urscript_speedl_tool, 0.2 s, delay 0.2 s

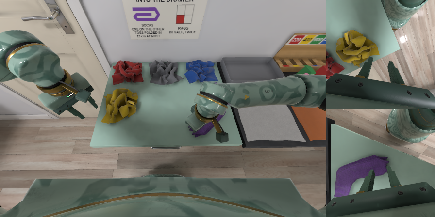R 140 457 184, 9 99 6, -82 11 -57, 35. L -258 369 205, 1 100 0, -64 1 -77, 43. Base. Head 0 60. Camera 1271, 0 87 50, 100 0 0

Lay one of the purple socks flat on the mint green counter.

speedl(in_tool([0.003, 0.009, 0.064, 0.00, 0.00, 0.00]), a=5) # right
rq_move(174) # right
speedl(in_tool([0.000, 0.000, 0.000, 0.00, 0.00, 0.00]), a=5) # left
rq_move(155) # left
set_base([0.000, 0.000, 0.00])
set_head([0.00, 0.00])
